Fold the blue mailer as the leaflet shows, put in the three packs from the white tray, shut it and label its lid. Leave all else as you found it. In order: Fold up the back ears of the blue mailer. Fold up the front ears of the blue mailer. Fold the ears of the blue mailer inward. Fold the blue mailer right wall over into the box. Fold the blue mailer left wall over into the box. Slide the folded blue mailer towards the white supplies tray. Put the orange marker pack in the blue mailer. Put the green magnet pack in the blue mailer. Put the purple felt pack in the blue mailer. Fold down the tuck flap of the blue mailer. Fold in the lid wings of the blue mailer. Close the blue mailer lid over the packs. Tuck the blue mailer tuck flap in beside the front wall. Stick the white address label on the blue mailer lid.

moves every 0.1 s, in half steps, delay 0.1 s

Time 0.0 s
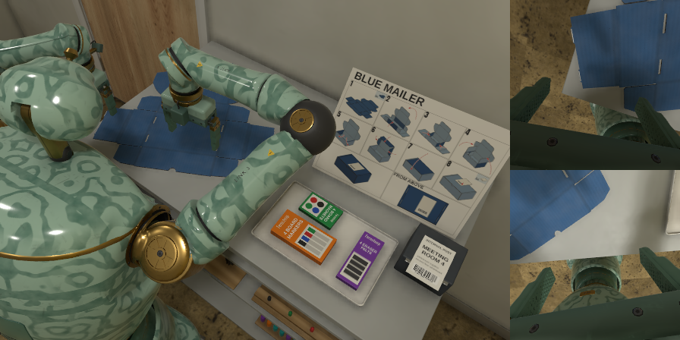C553 R467678408501600500587499451110e523620362 L391704463499600500587501451110e321665454

hold
R500506500e507518507 L500506500
R501522501e513544518 L500522500e496498504
R501536501499500501500e519560523 L501536501499500501500e494502505
R501538501e517560525 L501538501e495514507
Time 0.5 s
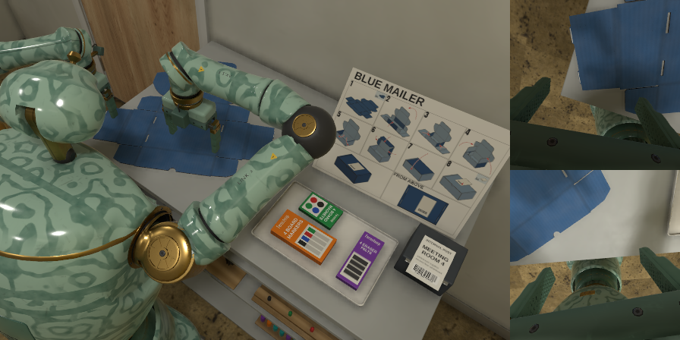C553 R468683408500600499587499450110e526629365 L391709463499600500587501451110e320666455

R499528499e512548519 L500526497e495518507
R497514494501500499500e508532512 L496512496501500499500e493512501
R499498496e501510504 Le494498497
hold
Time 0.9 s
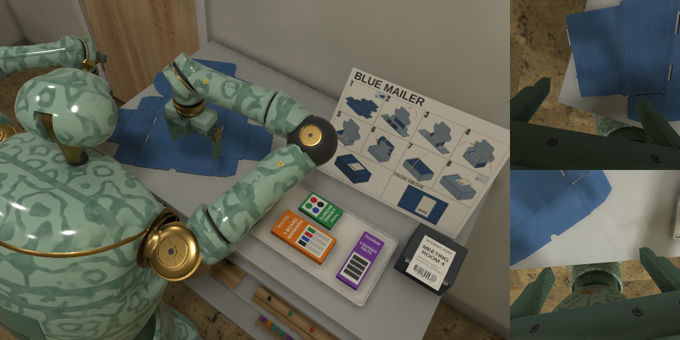C553 R468686408501600500587499450110e528635368 L390712463499600500587501451110e319668455

hold
hold
R520536519500490500460 L523512466500486500460
R538572536500480500460 L544524433500472500460
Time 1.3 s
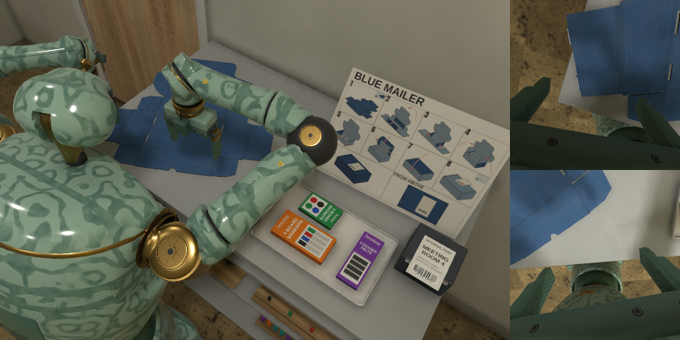C553 R469689409501600500588499453090e528637368 L392713460500600500589500455110e321668456

R549584542500476500460 L552530423500468500460
R548582543501476501460 L550530424499468499460
R545582540503476500460 L543532431499472499460
R545584540501476499470 L535536444499476499460
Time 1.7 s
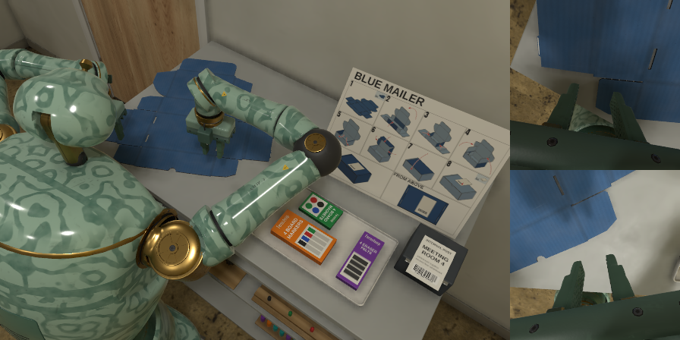C553 R479708419500600500596500470010e532647370 L403721444499600500597501477030e334668463

R541580539501478499500 L521538467499486499470
R535574533503482500500 L508536488
R520562519 L502528496
R508548506 L500520497
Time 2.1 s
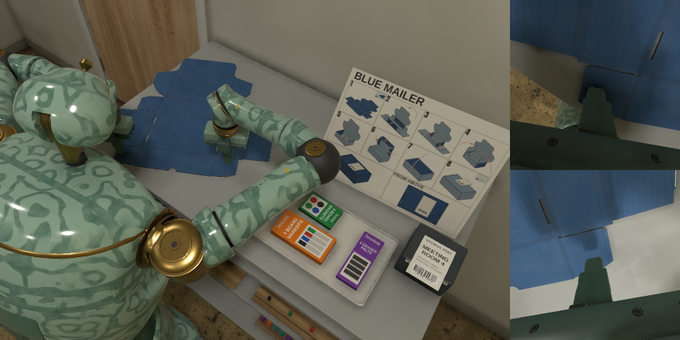C553 R486724425500600500598500483000e533656372 L407728440500600500599500483000e338672465

R503534500 L499510499
R500524500500498500500
R500512500
hold
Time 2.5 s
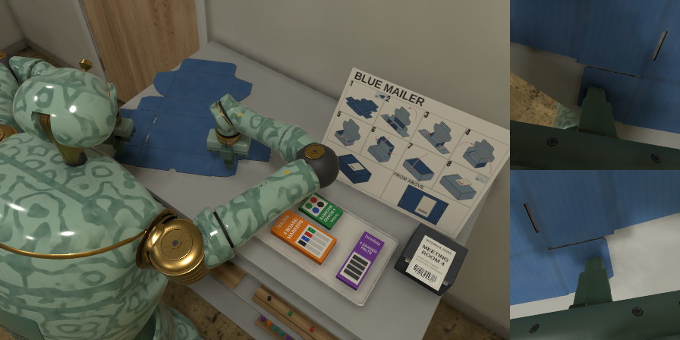C553 R487730425500600500599500484000e533659372 L407729440500600500599500483000e338673465

R500504500
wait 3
R499504496500502500500 L500504500
R497504476500512500500 L504504507500510500500
R494504452500522500500 L509504513500522500500
R491504443500526500500 L513504518500526500500
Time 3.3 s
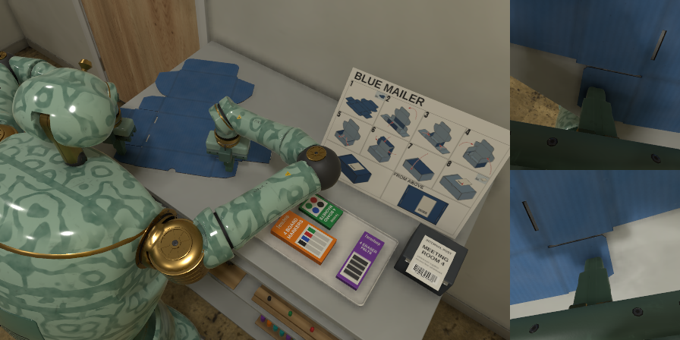C553 R486730420501600501597500475000e535659369 L407729441500600500597500475000e339673465

R490504444499528501500 L515504519500528500500
R488504446497528500500 L517504522500528500500
R487504447497526500500 L522504521501528499500
R487504450499526501500 L523504519501528499500
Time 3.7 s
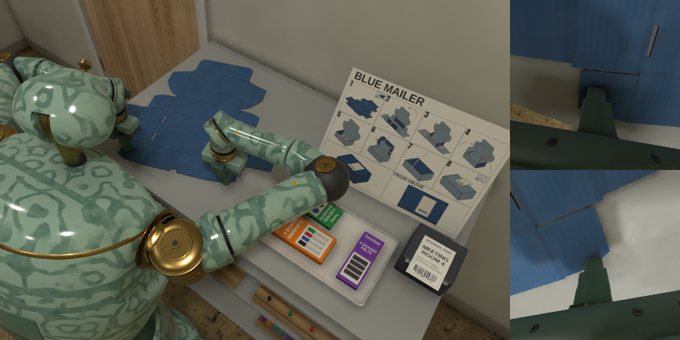C553 R483730409501600501590499456000e538660364 L411729445500600500590500456000e341675465

R486504456499526501500 L523504519500524500500
R490504471 L516504512500516500500
R498502491499504501500
L500504500
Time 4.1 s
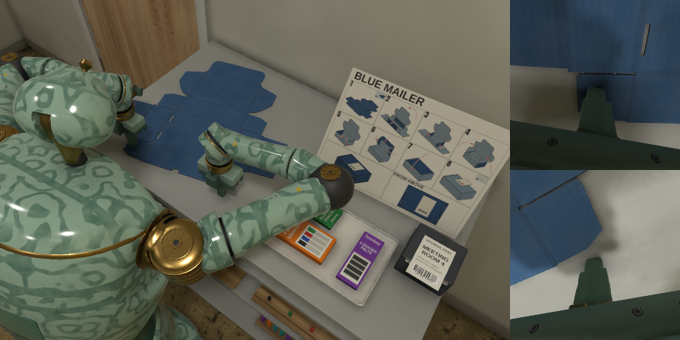C553 R482730403500600500584500445000e540662361 L414729448499600500584500445000e344675466

hold
R501496504
R514484528500496500500
R529472552500492500500
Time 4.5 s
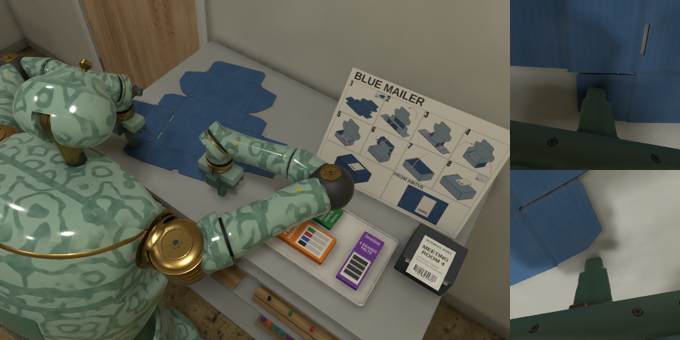C553 R483729405500600500584500446000e540661361 L414729448500600500584500445000e344675466

R538478571500490500500
R543490583501488499500
R547498587501490499500
R547498587500490500500
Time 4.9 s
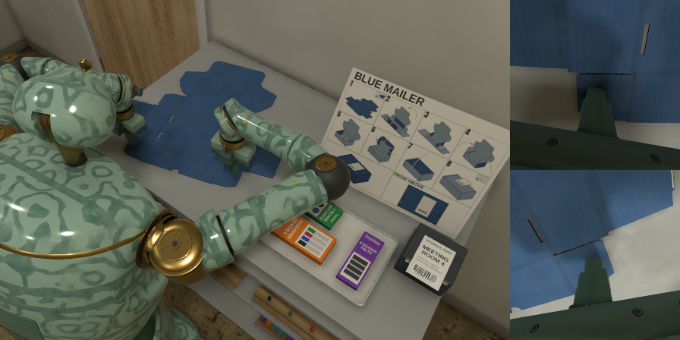C553 R492726422500600500588500453000e537658367 L414729448500600500583500445000e344675466

R546498586500490500500
R544498584501490499500
R544498581503490500500
R541500574503490500500
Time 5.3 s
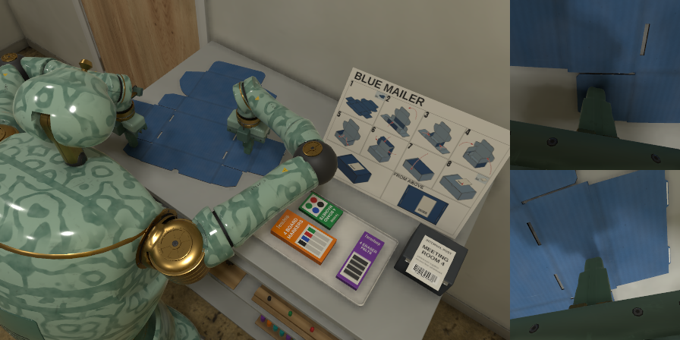C553 R503725441499600499592500460000e531658376 L414729448500600500583500445000e344675466

R529510552
R517518533503496497500
R508522515
R501520504
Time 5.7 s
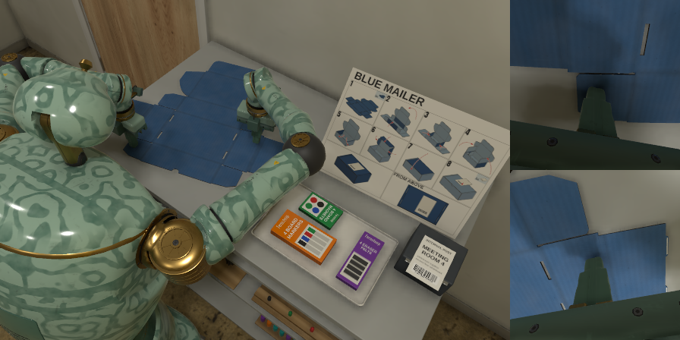C553 R507729449500600500593500463000e528661381 L414729448500600500583500445000e344675466

R500512500
R500504497
R499504487500504500500 L500504500499502499500
R500504473499506501500 L500504500500506500500
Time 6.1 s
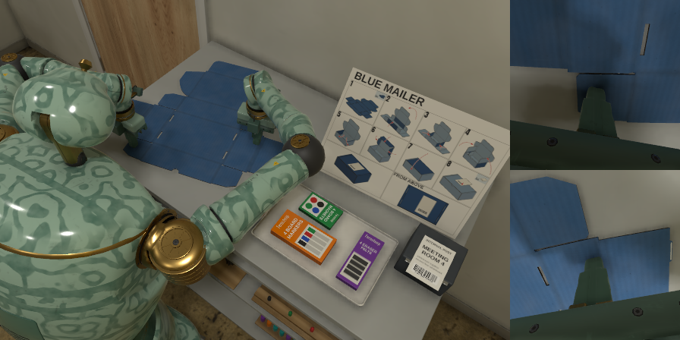C553 R507730448500600501593500462000e528661380 L414729448500600500583500444000e344676466

R500504462499508501500 L500504500500508500500
R498504456499510499500 L500504500500510500500
R496504455499512499500 L499504499500510500500
R496504455499510501500 L499504499500510500500
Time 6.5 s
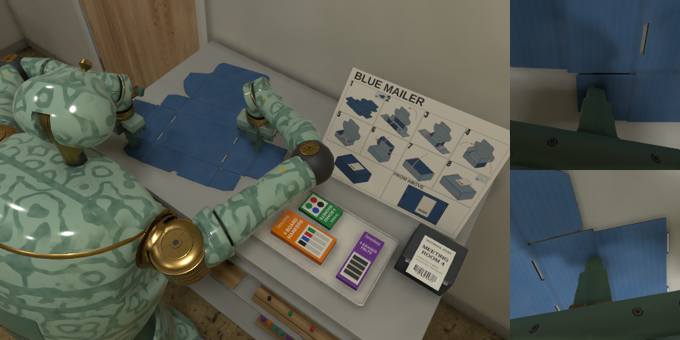C553 R506730440501600501590500456000e533660374 L414729448500600500579500439000e344676466

R496504457499510501500 L500504500500508500500
R496504463497508500500 L500504500500508500500
R497504479497504500500
hold
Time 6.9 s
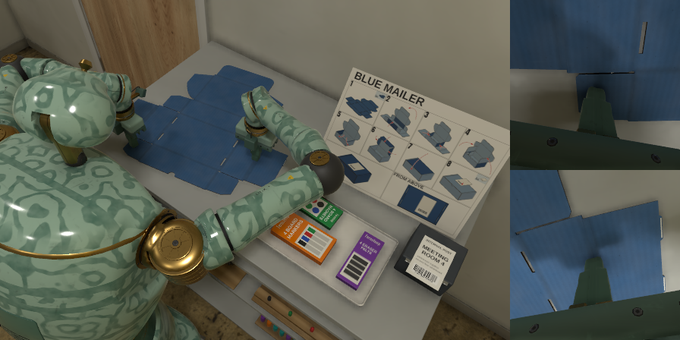C553 R506730433501600500587500451000e536660369 L414729448500600500576500434000e344676466

hold
R505472523501498504500 L508476517499494499500
R510444550503496506540 L518454540499490499540
R515444573504496507540 L528460561499488499540
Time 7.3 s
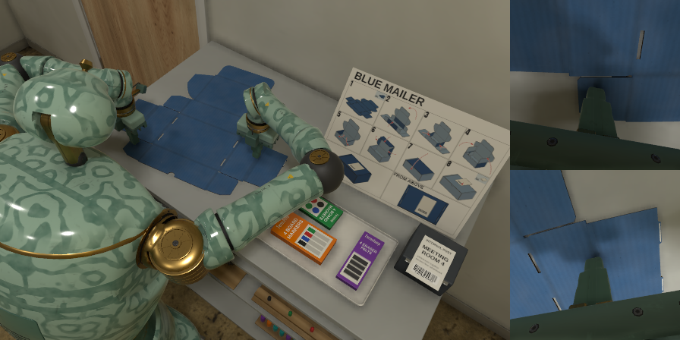C553 R507724438498600501588502452005e534658371 L416724452501600499578499437002e344673466

R517462584504496507540 L536478575499488496540
R518476579504496504524 L540486585499488496527
R513482561503498503500 L540488585499488496500
R507490531 L542486584499488496500e538508506
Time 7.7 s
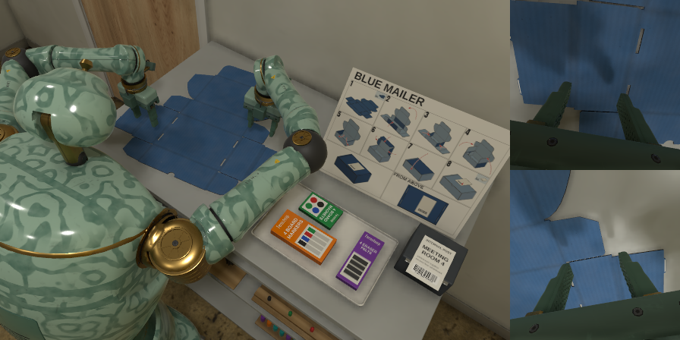C553 R511718455494600502589507454060e526657382 L424721470503600497583496445060e350672468

L541486587500490497500
R500500500 L540488583502490496500
L536488575502490496500
L528490564502490496500
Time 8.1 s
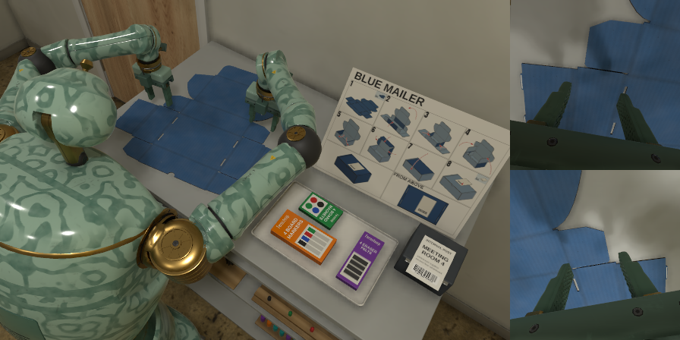C553 R511717456494600503589507454060e525657383 L433718488505600496587493452060e361672469

L522492548
L513496526501496499500
hold
hold
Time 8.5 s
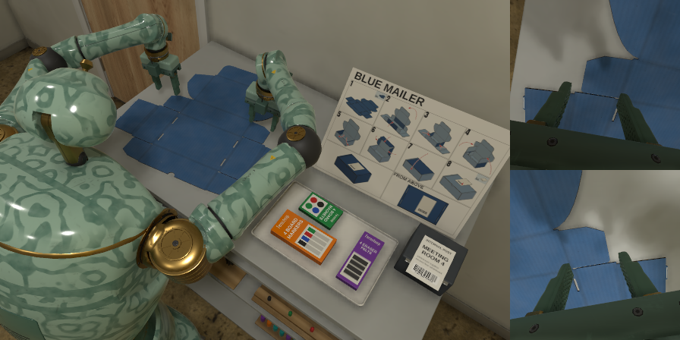C553 R511717456494600503589507454060e525657383 L436718495506600496589493455060e366672469

hold
hold
R500532497 L500530500
R500560497 L499560499
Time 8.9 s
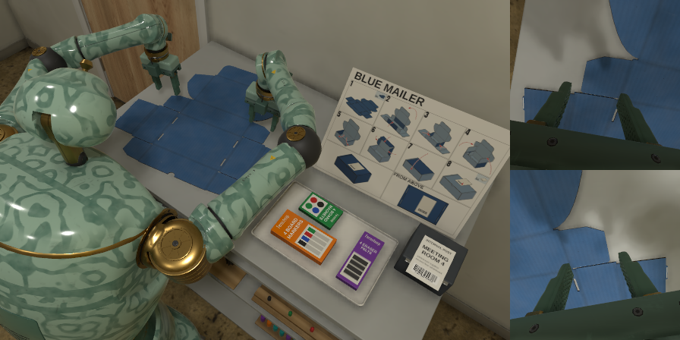C553 R511720456494600503589507454060e525658383 L435720495506600497589493455060e365674469

R500558500 L500558500
R500538500 L500538500
R499524499 L500524497
R500516497 L500518497
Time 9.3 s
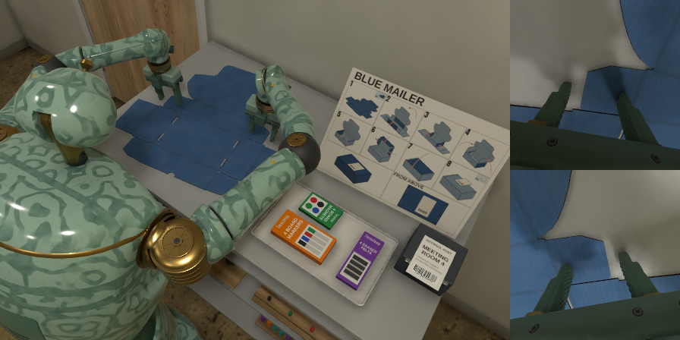C553 R511730456494600503589507454060e526664383 L435730495506600497589493455060e365679468

R499512499
hold
hold
R483508508 L516510488
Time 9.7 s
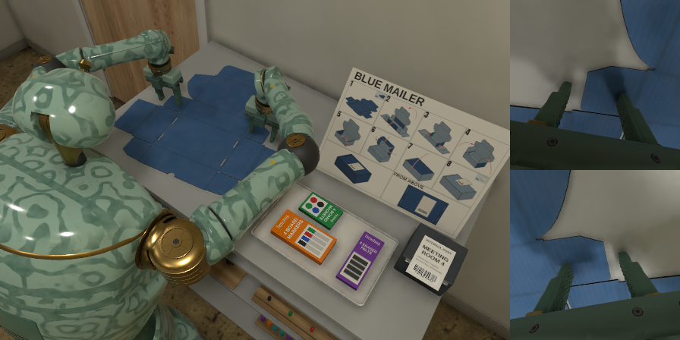C553 R511730456495600503589506454060e526663384 L435730495505600498589494454060e366679468

R470504514 L529504482
R470504514 L529502482
R486502505 L515502492
R491498502 L507498496
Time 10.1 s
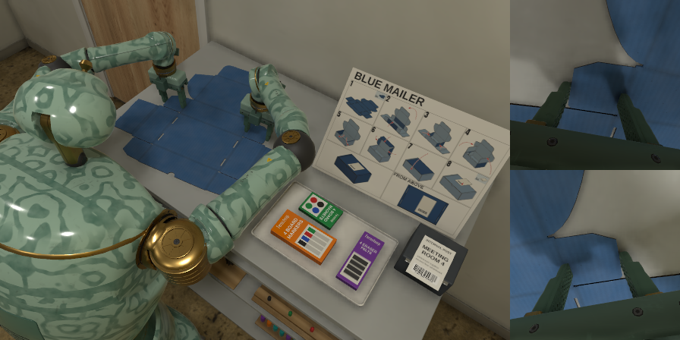C553 R507730457496600502589505454062e523663386 L439730493505600498589495455062e369679468

R491492502 L507492496
R491482502 L507482496
R489474502 L507474493
R484468504 L512468489
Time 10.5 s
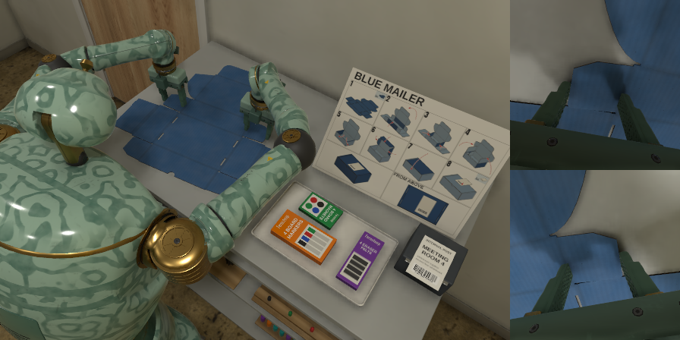C553 R507727458495600502589505454062e523662386 L439727493505600497589494455062e369677468

R480464508 L516466488497500494500
R474466510506498513500 L525466486494500487500
R467470514513498523500 L533468480487502477500
R457472521516498529506 L545468475484502471506
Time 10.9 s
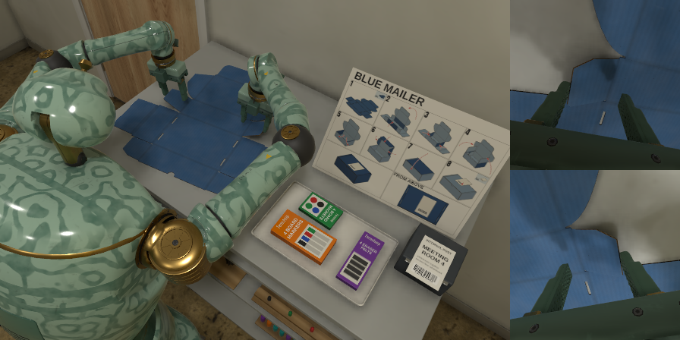C553 R504719459489599506588513454064e524659385 L442719491512599494588487455064e369674468

R445472526515498535500 L554472470483500467500
R442488529515498535500 L558490469482500465500
R445508526514500533490 L554510470480502469490
R451528523513500532490 L549528474480502472490
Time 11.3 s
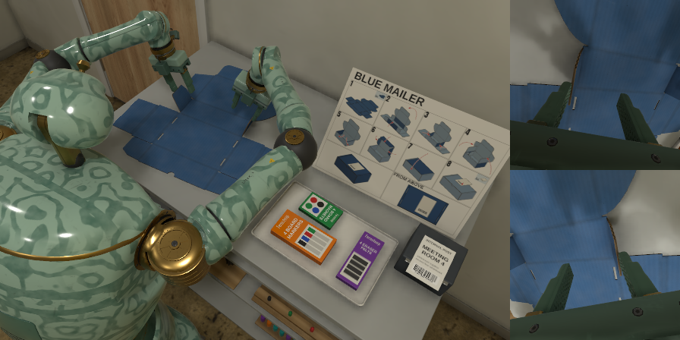C553 R494711464470594517584534457050e524661384 L452711486532594485583465457050e369675468

R458542519510500529488 L542542478483500475488
R467558517508500520500 L533558483489498483500
R471534516509500513496 L529534484494498484496
R478530506 L516530485
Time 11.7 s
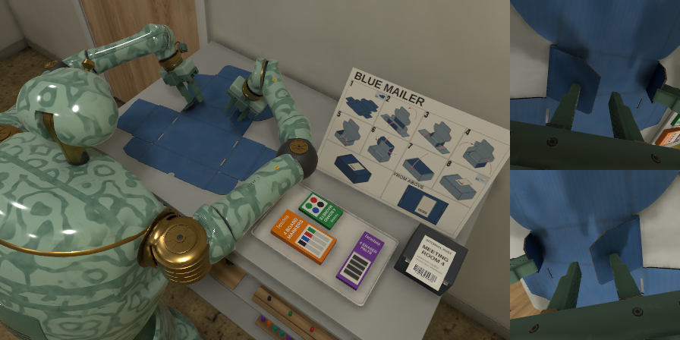C553 R487720468457587522578548460034e525671385 L460720482544587478578451461034e369685467

R488532505 L509532492
R497532503 L504530499
R501516499499500499500 L499516501501500501500
R512470492493500490500 L488468505506500513500
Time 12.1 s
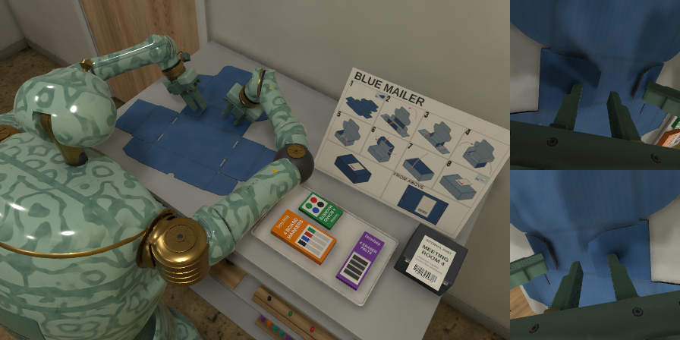C553 R485725469456587522578549460033e524674385 L461725482545587478577450461033e370688466

R521428484488500478500 L473428509512500525500
R527412464487500474497 L453414502514500528497
R528428442487500474526 L434430490512500525526
R521462419490500480500 L419462471509502519500
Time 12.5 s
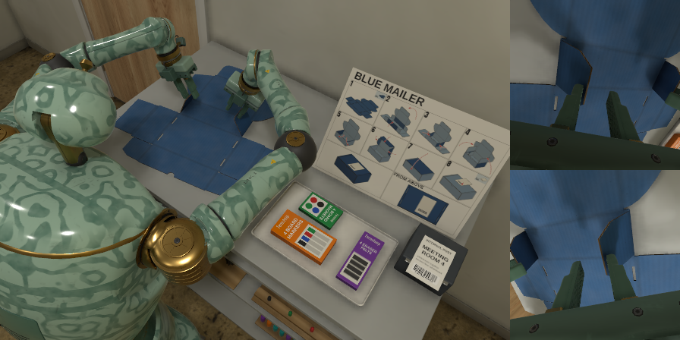C553 R491710462472595515584531457038e525659383 L452710482529595486585468457038e368673468

R512492400491500484500 L410492452506502516500
R505508390491500487500 L408510441505500514500
R498516391492500488500 L412518437505500514500
R491528395492500488500 L418528431505500514500e437504490
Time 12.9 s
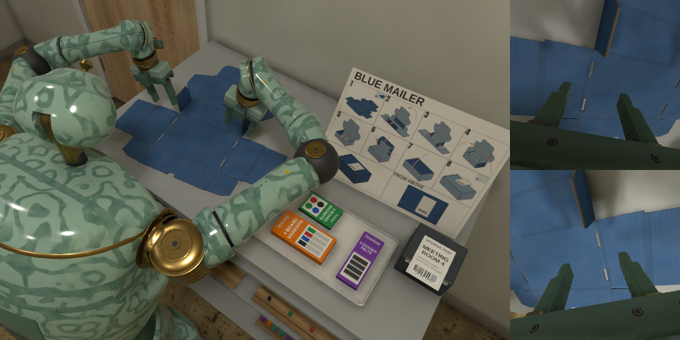C553 R492711439483598510587520455060e535656369 L433711470519598491587479456060e351671468

R485536397492500488500 L424536426505500514500
R482540400491500490500 L427540426504500513500
R482542403491498490500 L430542429504500513500
R482546419493498490500 L440546441502500511500
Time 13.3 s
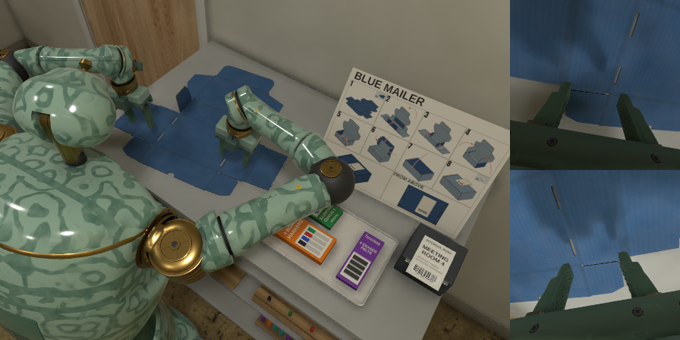C553 R489719418491599505589510455060e540657359 L418719455511599496589489455060e340672465

R487546441495500494500 L458546457502500509500
R494542467 L478542476
R498536489499500499500 L492534491
R500528497 L497526497
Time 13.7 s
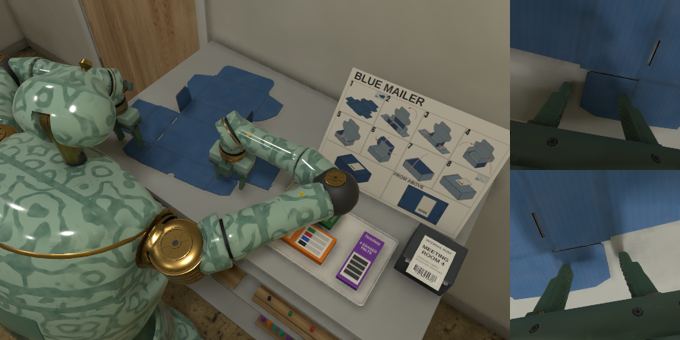C553 R487729410494600503589507454060e541661357 L412729449507600497589492455060e337676464

R500516500 L499516499
R499510499 L501514499
hold
hold
